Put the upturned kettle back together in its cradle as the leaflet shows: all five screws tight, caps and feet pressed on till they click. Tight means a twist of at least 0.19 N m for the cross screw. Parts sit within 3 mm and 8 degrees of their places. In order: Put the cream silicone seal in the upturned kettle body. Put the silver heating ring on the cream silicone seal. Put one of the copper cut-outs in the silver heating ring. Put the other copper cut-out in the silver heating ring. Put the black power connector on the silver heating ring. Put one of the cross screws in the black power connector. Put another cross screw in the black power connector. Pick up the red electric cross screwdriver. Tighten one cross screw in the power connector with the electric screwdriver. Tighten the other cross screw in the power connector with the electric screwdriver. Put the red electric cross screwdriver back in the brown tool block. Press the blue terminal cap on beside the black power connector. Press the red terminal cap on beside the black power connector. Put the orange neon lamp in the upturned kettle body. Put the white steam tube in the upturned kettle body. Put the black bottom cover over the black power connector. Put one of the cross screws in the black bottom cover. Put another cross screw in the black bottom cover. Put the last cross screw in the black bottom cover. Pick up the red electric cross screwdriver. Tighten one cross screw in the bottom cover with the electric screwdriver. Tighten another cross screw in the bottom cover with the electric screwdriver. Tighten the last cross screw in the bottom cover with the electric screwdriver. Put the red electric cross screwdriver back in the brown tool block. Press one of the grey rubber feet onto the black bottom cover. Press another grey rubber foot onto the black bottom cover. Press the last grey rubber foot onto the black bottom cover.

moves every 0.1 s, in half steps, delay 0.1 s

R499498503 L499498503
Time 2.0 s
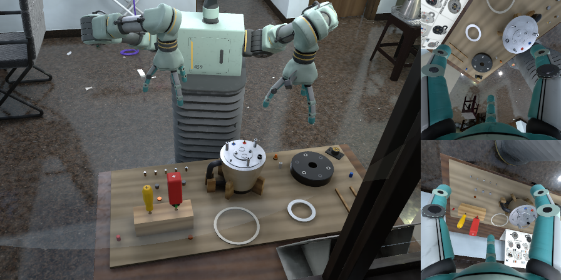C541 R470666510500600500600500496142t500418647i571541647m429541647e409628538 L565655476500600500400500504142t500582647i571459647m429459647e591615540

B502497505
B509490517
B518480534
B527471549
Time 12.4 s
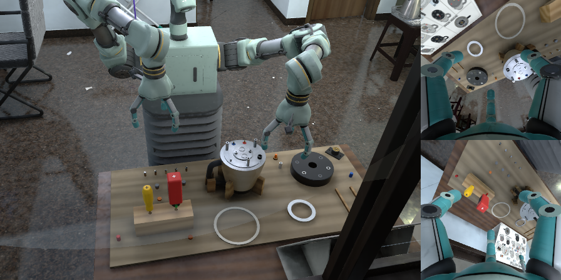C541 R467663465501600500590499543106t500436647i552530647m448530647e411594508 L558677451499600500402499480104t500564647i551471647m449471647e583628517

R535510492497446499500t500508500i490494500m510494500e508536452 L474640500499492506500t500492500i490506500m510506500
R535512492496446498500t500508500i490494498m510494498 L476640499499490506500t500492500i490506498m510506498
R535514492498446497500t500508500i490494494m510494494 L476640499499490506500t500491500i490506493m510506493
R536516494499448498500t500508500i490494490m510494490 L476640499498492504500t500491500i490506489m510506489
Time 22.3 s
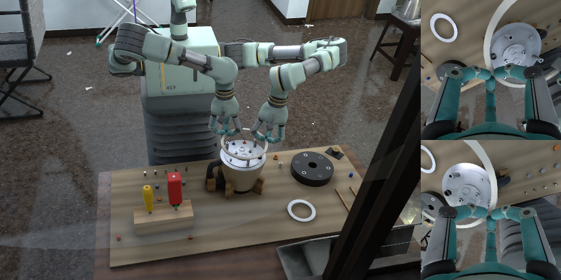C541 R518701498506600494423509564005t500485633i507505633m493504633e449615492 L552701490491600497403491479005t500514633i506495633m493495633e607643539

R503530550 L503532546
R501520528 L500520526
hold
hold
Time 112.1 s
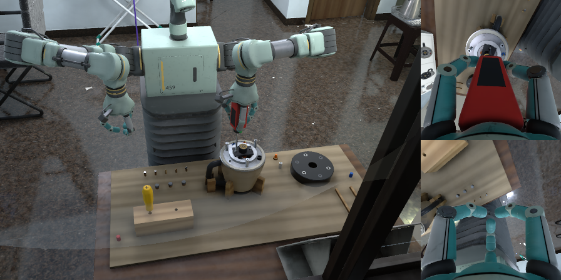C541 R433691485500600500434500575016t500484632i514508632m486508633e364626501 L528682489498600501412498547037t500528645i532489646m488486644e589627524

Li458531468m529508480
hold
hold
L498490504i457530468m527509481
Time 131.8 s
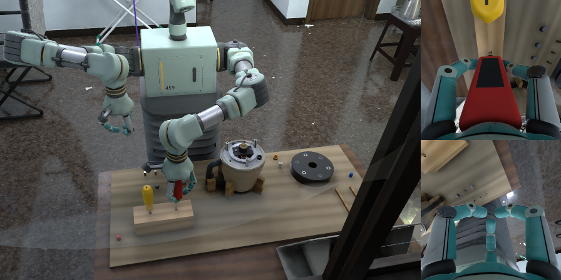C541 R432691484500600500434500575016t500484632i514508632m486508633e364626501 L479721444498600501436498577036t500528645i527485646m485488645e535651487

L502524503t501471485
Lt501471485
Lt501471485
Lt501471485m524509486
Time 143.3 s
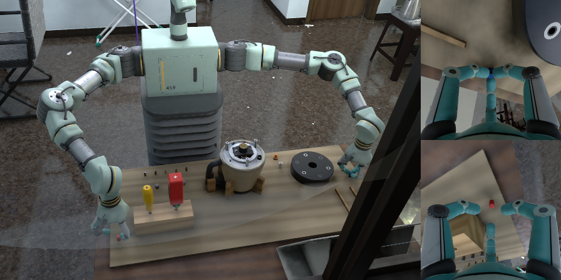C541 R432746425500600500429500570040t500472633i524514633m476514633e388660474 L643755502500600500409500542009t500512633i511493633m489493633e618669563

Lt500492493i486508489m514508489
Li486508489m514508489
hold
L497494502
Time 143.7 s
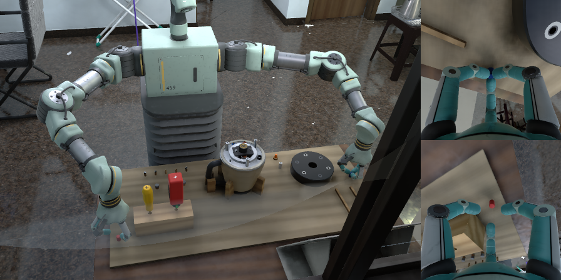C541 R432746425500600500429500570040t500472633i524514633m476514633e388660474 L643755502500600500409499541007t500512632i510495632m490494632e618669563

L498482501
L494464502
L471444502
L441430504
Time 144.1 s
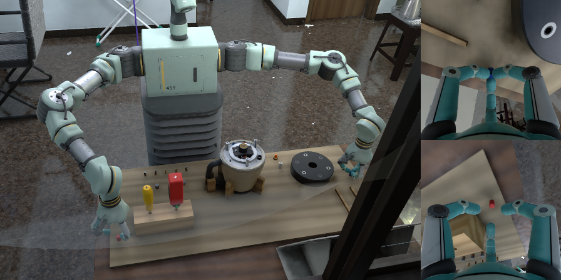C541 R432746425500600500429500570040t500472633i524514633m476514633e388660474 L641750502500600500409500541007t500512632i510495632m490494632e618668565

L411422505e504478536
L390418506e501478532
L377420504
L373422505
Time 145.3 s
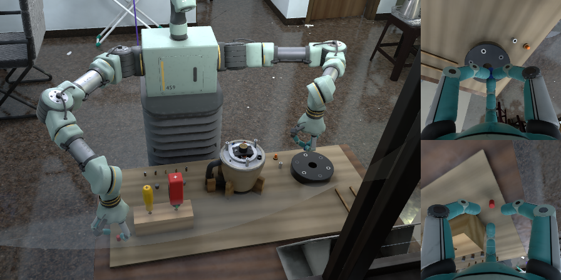C541 R432746425500600500429500570040t500472633i524514633m476514633e388660474 L584717502500600500409500541007t500512632i510495632m490494632e618659566

L364438506e477448422
L362442507i486506490m514507490e469444413
L362446507e462446406
L359450506
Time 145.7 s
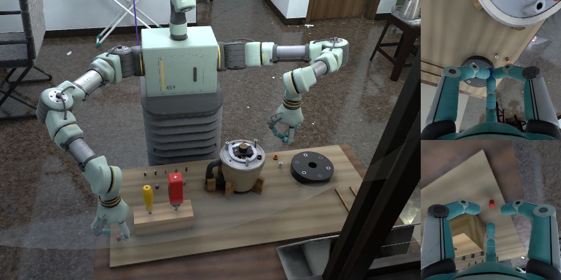C541 R432746425500600500429500570040t500472633i524514633m476514633e388660474 L566709502500600500409500541007t500512632i510495632m490494632e614650554

L358454507
L358462507
L357472505
L361486508
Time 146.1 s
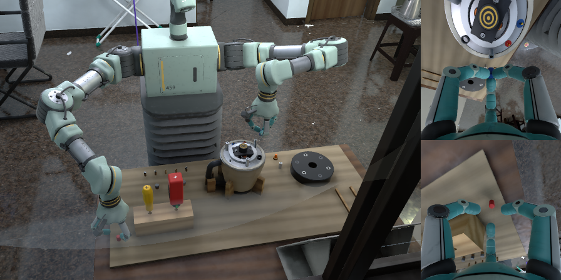C541 R432746425500600500429500570040t500472633i524514633m476514633e388660474 L541703503501600500409501541007t500512632i510494632m490494632e605642537

L378510506
L403530507
L437540505
L464538504
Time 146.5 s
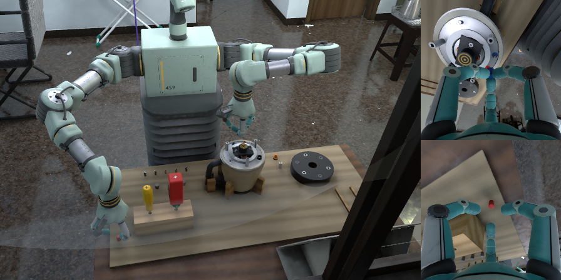C541 R432746425500600500429500570040t500472633i524514633m476514633e388660474 L527706503501600500409500541007t500512632i510494632m490494632e594641521

L485526502
hold
L499504503
hold
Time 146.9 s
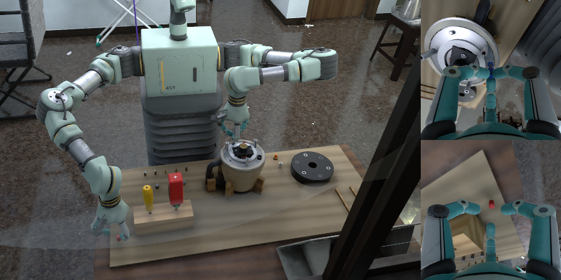C541 R432746425500600500429500570040t500472633i524514633m476514633e388660474 L525710503500600500409500541007t500512632i510494632m490494632e593644519

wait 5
L501500502
L504500502
hold
hold
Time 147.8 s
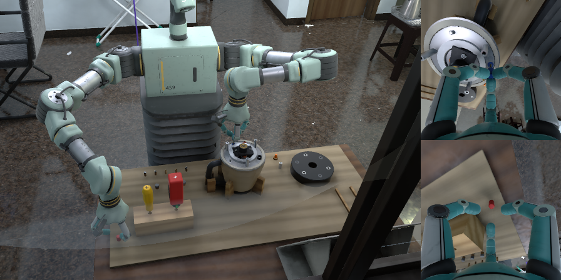C541 R432746425500600500429500570040t500472633i524514633m476514633e388660474 L526710503500600500409500541007t500512632i510494632m490494632e594644519

hold
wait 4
L498504501
L498510501i486505490m514507488
L498516501
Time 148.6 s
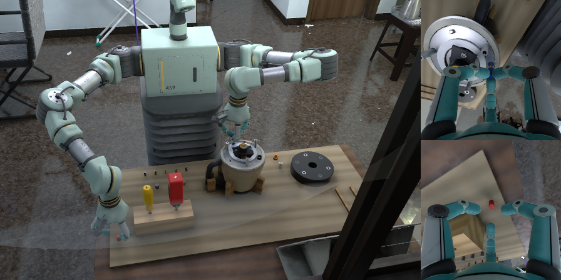C541 R432746425500600500429500570040t500472633i524514633m476514633e388660474 L526711503500600500409500541007t500512632i510494632m490494632e594644519

L499518503
L501518502
L501518502
L501516502
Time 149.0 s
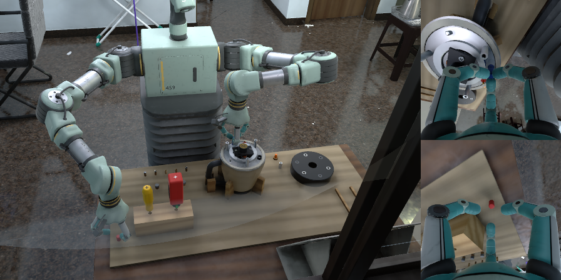C541 R432746425500600500429500570040t500472633i524514633m476514633e388660474 L526714503500600500409500541007t500512632i510494632m490494632e594646518

L499518503
L499518503
L499516503
hold
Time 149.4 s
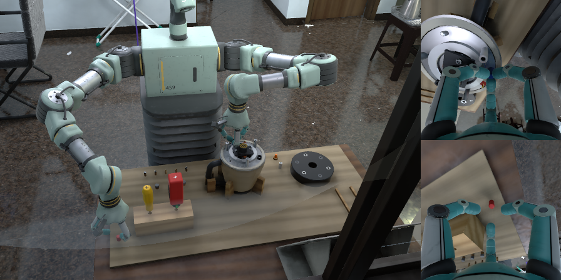C541 R432746425500600500429500570040t500472633i524514633m476514633e388660474 L526716503500600500409500541007t500512632i510494632m489494632e594648518

L499510503
hold
hold
L501512502
L501514502
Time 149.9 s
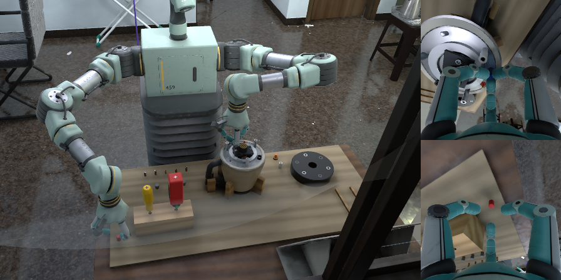C541 R432746425500600500429500570040t500472633i524514633m476514633e388660474 L526716503500600499409500541007t500511632i509494632m489494632e594648518

L501516502
Lt500491494i487508490m514508490
hold
hold
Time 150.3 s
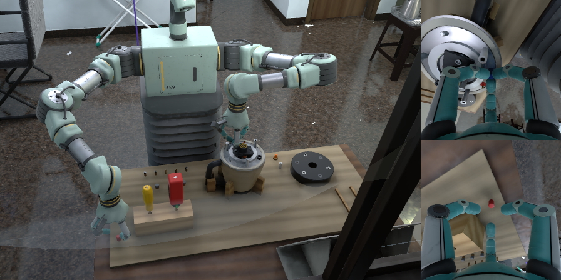C541 R432746425500600500429500570040t500472633i524514633m476514633e388660474 L526717503500600498409501541007t500512632i509494632m489494632e594648518

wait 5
R503498501
hold
hold
hold
hold
R499518503t500507500i496497500m505497500 L501508502t500496498i493504496m507504496
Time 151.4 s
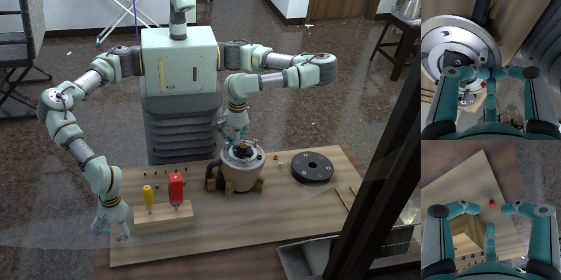C541 R432746425500600500429500570040t500472633i524514633m476514633e388661474 L526717503500600498409501541007t500512632i509494632m489494632e594648518

R499538503 L501502502t500501500i501500500m501500500
R499550503i496497500m505497500 Lt500502500i501499500m499499500
R498546501t500503500i495498500m505497500 L499500503t500503500i503498500m498498500
R499530503t500502500i495498500m505497500 L499494503t500503500i504497501m497498500
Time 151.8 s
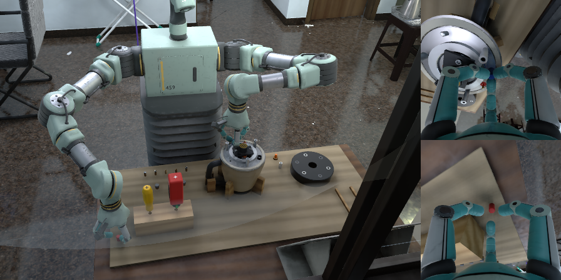C541 R432752425500600500429500570027t500479633i519511633m482510633e389664474 L526717503500600499409500541010t500514632i510494631m487494632e594648518

Rt500503500i495498500m505497500 L499486503i504498501
R499504503t500504500i496497500m505497500 L499476503i504498501
Rt500504500i496497500m505497500 L499468503
Rt500505500i496497500m505497500 L499470503t500501500
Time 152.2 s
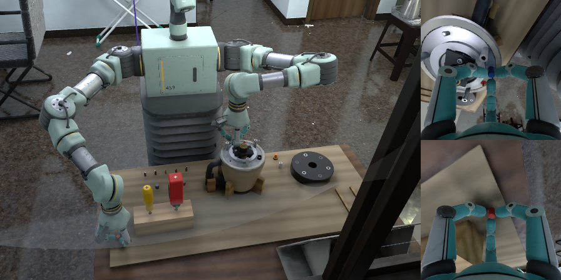C541 R432754425500600500429500570014t500483633i513507633m488507633e389666474 L526713503500600500409500542016t500516632i514492632m485492632e594646518

Rt500505500i495497500m505497500 L499478503m500499500e499482506
Rt500505499i499500499m501500499 Li501500501
Rt500505499i500501499
Rt500502498i495498497m505498497
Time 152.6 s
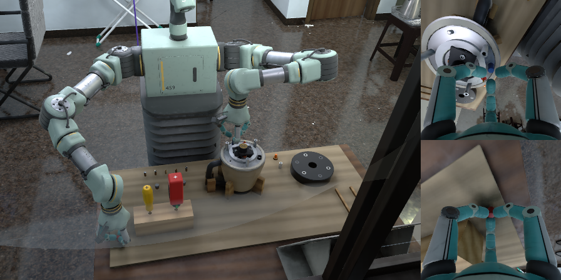C541 R432754425500600500429500570009t500489633i512507633m489506633e389666474 L526712503500600500409500541018t500517632i515492633m486491632e594644519

Rt500504496i490494494m511494493
Rt500507494i485491490m515491489
Rt500509494i486492490
Lt500501501
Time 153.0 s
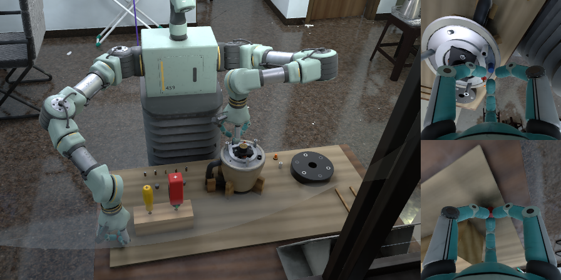C541 R432754425500600500429500570007t500488632i511505633m491504633e389666474 L526712503500600500409500541018t500517632i515492633m486491632e594644519

hold
R499494503i486493489 L501494502
R499482503 L510482501
R499460503 L525470498
R502426503500498500500 L555460494
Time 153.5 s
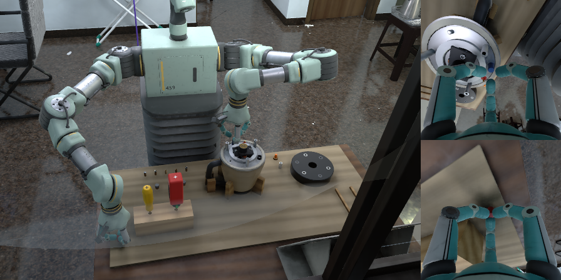C541 R432753425500600500429500570007t500488632i511506633m491505633e389665474 L526711503500600500409500542018t500518633i515492633m486491632e595643521

R506396506e498434508 L586456490
R512370511 L616454488
R519356514500496500500 L632456488
R528352522 L640460485
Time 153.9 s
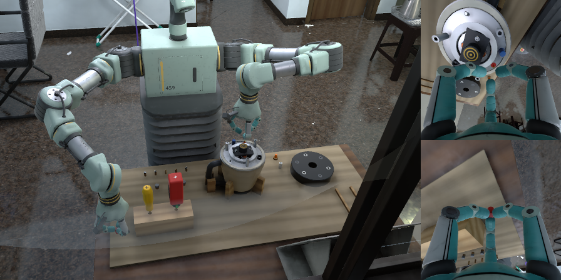C541 R432738426500600499428500570007t500488632i511506633m491505633e387653476 L539704501500600500409499541018t500518633i515492633m486491632e604642535

R537354529502492499500 L641462484
R548360538502490499500 L641464484
R558366546503488501500 L641464484
R570376555501486502500 L639466483
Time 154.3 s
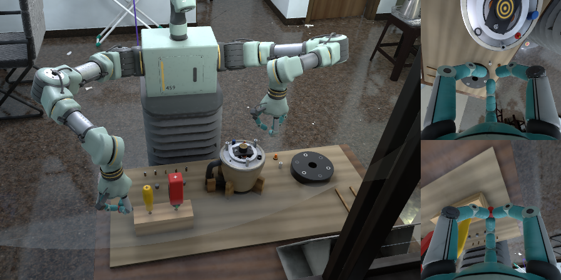C541 R439714431500600500425500566007t500488632i511506633m491505633e389640479 L564698498499600500409499541018t500518633i515492633m485491632e612644551

R581386565500484500500 L637468484
R593400572500482500500 L624470486
R599412577500482500500 L608474488
R606426582500480500500m515493488 L582478491
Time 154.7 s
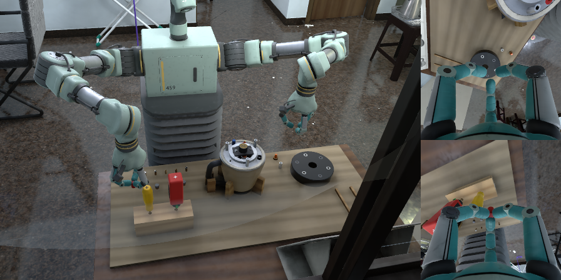C541 R451699440500600500420500560007t500488632i511506633m491505633e395629481 L582694496499600500409499541018t500518633i515492633m485491632e614646559

R610438584500480500500 L558484494
R612452588502478499500 L533490496
R616464590502478499500
R617474592502476499500
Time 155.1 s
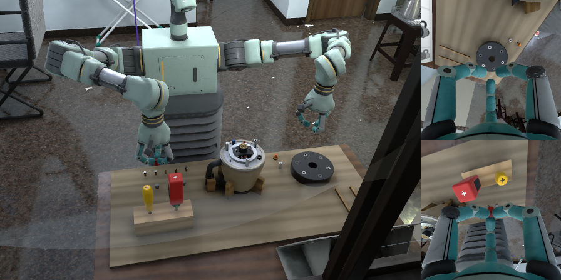C541 R468689453500600500414500551007t500488632i511506633m491505633e405623482 L592692495499600500409499541018t500518633i515492633m485491632e614646561

R620482592500476500500
R620492592500476500500e603484501
R620500592500476500500
R621508594502478499500
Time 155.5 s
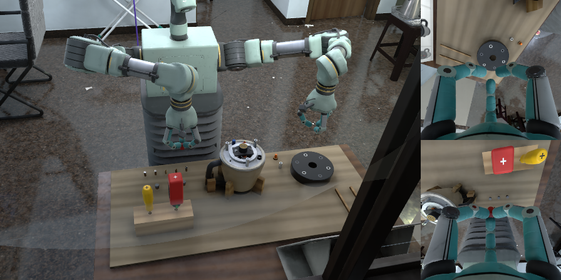C541 R489687469499600500408500538007t500488632i511506633m491505633e421620482 L592692495500600500409500541018t500518633i515492633m485491632e614646561

R620514592502478499500
R618522593501478497500
R617528592501476497500
R616536590499476498500
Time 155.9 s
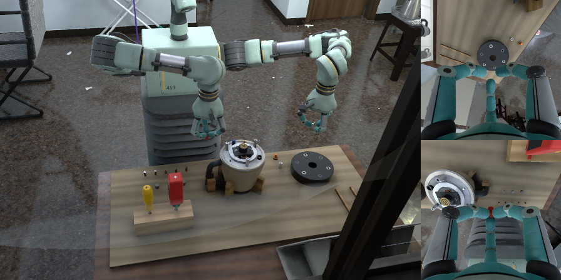C541 R506689482499600500404499528007t500488632i511506633m491505633e438621484 L592692495500600500409500541018t500518633i515492633m485491632e614646561

R615542588500478500500
R611552586500478500500
R605560583502480499500
R590566571501482497500
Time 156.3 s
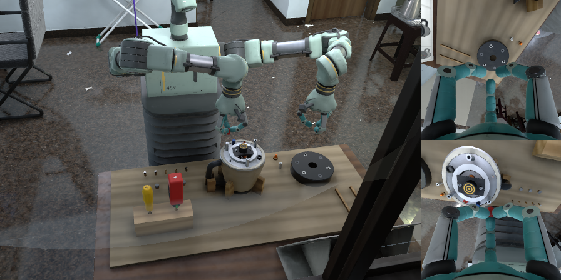C541 R524696495499600500401499516007t500488632i511506633m491505633e457625488 L592692495500600500409500541018t500518633i515492633m485491632e614646561

R571566559501486497500
R548558538499490498500i485493489m515494489 L497496502
R527548523
R512530511
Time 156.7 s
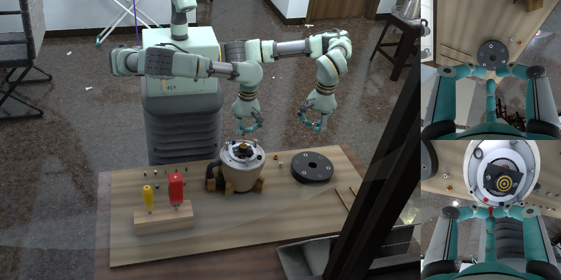C541 R535708504499600500400499508007t500488632i511506633m491505633e468632491 L592692495500600500409500541018t500518633i515492633m485491632e614645561

R503516508
hold
hold
hold
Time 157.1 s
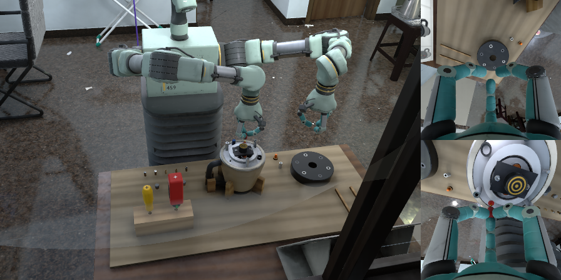C541 R536710505500600500400500508007t500488632i511506633m491505633e469634491 L592692495500600500409500541018t500518633i515492633m485491632e614645561

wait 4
R494496502 L496496500
L494496502
hold
hold
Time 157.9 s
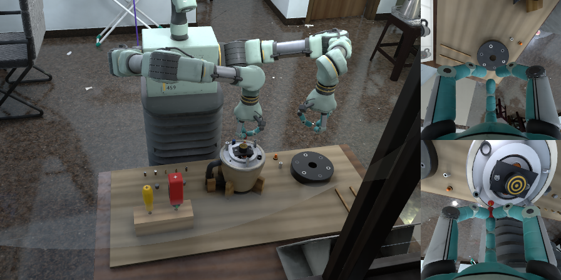C541 R536710505500600500400500508007t500488632i511506633m491505633e469633491 L592692495500600500409500541018t500518633i515492633m485491632e614645561

hold
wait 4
R498504501
R500510500
R500516500
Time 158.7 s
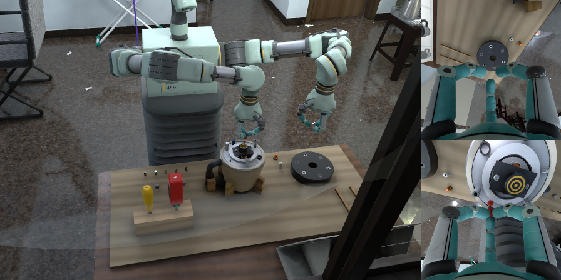C541 R536711505500600500400500508007t500488632i511506633m491505633e469634490 L592692495500600500409500541018t500518633i515492633m485491632e614645561

R498518501
R497518502
R498516504
R498516504
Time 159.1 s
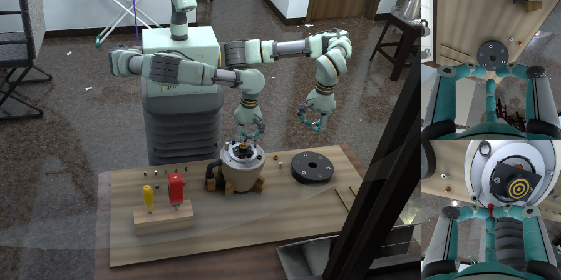C541 R536714505500600500400500508007t500488632i511506633m491505633e470636490 L592692495500600500409500541018t500518633i515492633m485491632e614645561

R498516504
R497516502
R498516501
hold
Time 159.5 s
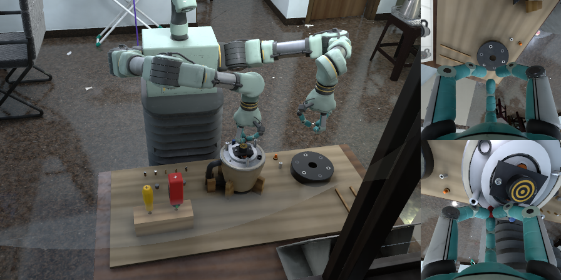C541 R536716505500600500400500508007t500488632i511506633m491505633e470637490 L592692495500600500409500541018t500518633i515492633m485491632e614645561

hold
R497508502
Ri485494489m515495489
hold
hold
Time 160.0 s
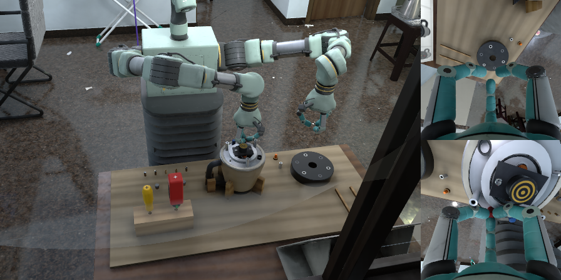C541 R536716505500600500400500508007t500489632i511506632m491505633e470637490 L592692495500600500409500541018t500518633i515492633m485491632e614645560

R497504502t500504497i492497495m508497495 L492510510500494500500t500508500i507495500m492496501
R497500502t500500501i500499500m500499500 L485524521499486498500
Rt500498500i501500500m499500500 L475550539499476498500i506496500
R497496502t500497500i502501500m498501500 L466568555500468500500m497498500
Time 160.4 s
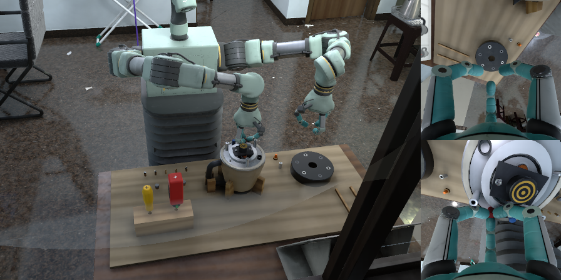C541 R536716505500600500400500508009t500487633i512506632m490505633e470637490 L590695497500600500407500536033t500525633i521487633m479488633e615648562

R497478502t500496500i503502500m497502500 L459586566500460500500
R491460501t500496500i503502500m497502500 L455596571500456500500
R464442495m496503500 L453602575500454500500
R427438489 L453604575500454500500
